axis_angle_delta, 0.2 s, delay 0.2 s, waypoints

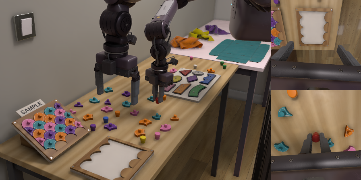R 391 28 56, 1 0 -100, -86 51 -1, 18. L 463 410 235, 0 0 -100, -93 36 0, 110. Base. Camera 251 1197 609, 18 -90 -40, -98 -20 1

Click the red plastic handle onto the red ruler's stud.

right position: -0.8 -4.2 1.7; rotation: -0.41 0.46 0.79 0.9; gripper: 0.0
left position: 0.0 -0.1 0.1; rotation: -0.74 0.66 0.16 0.2
base: -0.1 -0.1 0.0
